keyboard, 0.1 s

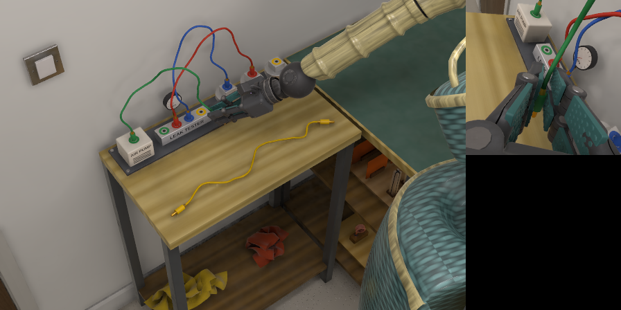R -64 1274 1224, -83 55 8, 0 -14 99, 12. Camera 1389, -2 76 65, 100 2 0

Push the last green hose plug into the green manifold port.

> a11 r1 s5 k1 e3 j3 x12
